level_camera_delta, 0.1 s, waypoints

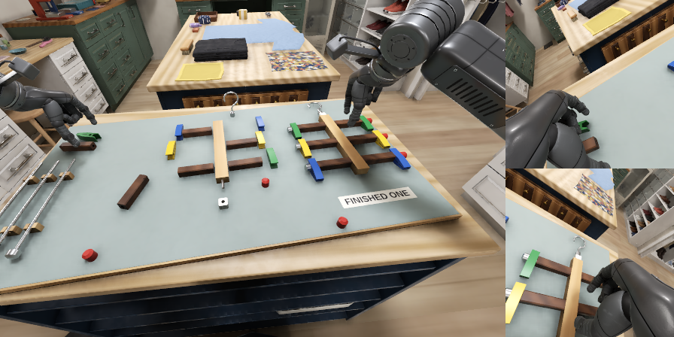R 228 273 440, 0 100 0, 14 0 99, 24, tips 15 19 124, 15 74 125, 6 43 75, -10 40 66, -21 39 59. L -446 307 446, 19 98 1, 7 0 -100, 53, tips 15 0 124, 15 -93 125, 7 -43 74, -10 -40 66, -21 -39 59. Base. Camera 391, -1 72 70, 100 2 0

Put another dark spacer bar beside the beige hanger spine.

R500501500500500499499t500500500i500500500m500500499r500500500l500500500 L428510504499504518501t500501500i500500500m500500500r500500499l501500499 B500500500
